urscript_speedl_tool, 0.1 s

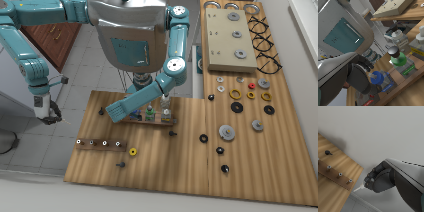R -436 633 244, 1 100 0, -16 0 -99, 0, tips 15 39 124, 24 51 126, 6 56 125. L -136 749 341, -1 100 0, -10 0 -100, 54, tips 15 -12 124, 24 -81 125, 6 -82 125. Base. Camera 893, 1 90 43, 100 -1 0

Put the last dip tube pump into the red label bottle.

speedl(in_tool([0.161, -0.103, 0.002, 0.00, 0.00, -0.39]), a=5) # right
rq_move(255) # right
set_thumb([0.000, 0.000, 0.000]) # right
set_index([0.000, 0.000, 0.000]) # right
set_middle([0.000, 0.000, 0.000]) # right
speedl(in_tool([0.006, 0.011, -0.211, -0.01, 0.00, -0.13]), a=5) # left
rq_move(115) # left
set_thumb([-0.003, -0.022, 0.000]) # left
set_index([0.000, 0.016, 0.000]) # left
set_middle([-0.001, 0.022, 0.000]) # left
set_base([0.000, 0.000, 0.00])
